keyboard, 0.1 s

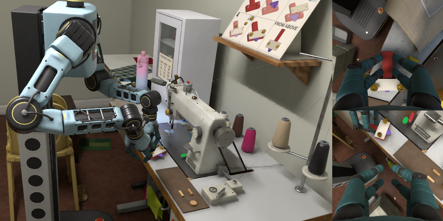R -34 627 1051, 19 87 46, 92 0 -38, 16, tips 19 -16 131, 19 17 131, -19 16 131, -19 -17 131. L -21 717 1271, 0 100 0, 68 0 74, 17, tips 19 17 130, 19 -17 130, -19 -16 130, -19 17 130. Base. Camera 738, 3 39 92, 100 -8 0

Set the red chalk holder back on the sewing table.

R> x1 L> f1 x15
